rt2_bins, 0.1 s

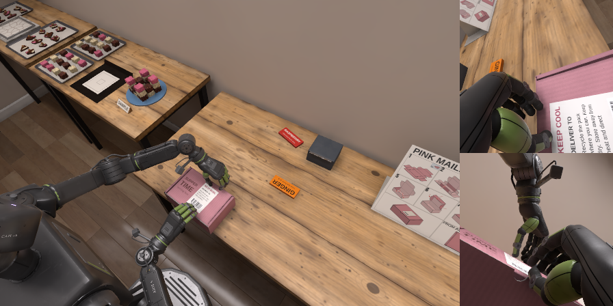R 400 6 884, 85 2 -52, 52 -4 85, 3, tips 17 47 117, 22 65 125, 4 65 125, -12 67 122, -27 68 110. L 546 -10 892, -8 -3 -100, -31 95 0, 30, tips 16 -25 124, 21 -70 125, 4 -71 126, -13 -70 122, -28 -72 110. Base. Camera 204 -459 1842, 42 43 -80, 63 -77 -8

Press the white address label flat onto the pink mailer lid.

0 128 128 130 128 128 128 100 127 127 128 128 128 128 128 128 128 128 128 128 128 128 128 128 128 128 128 128 128 163 127 129 128 128 128 128 128 128 128 128 128 128 128 128 128 128 128 128
